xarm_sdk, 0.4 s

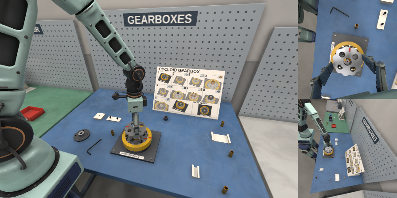R 356 -185 115, -3 6 -100, 90 44 0, 105. Base. Camera -81 -398 584, 80 25 -54, 28 -96 -3
arm.set_servo_cartesian([356.4, -185.5, 115.3, -179.9, -3.7, 115.9])
arm.set_gripper_position(650)
base.move(0.0, 0.0, 0.0)

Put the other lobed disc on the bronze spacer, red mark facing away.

arm.set_servo_cartesian([356.5, -185.5, 111.1, -180.0, -3.7, 115.9])
arm.set_gripper_position(586)
base.move(-0.1, -0.1, 0.0)
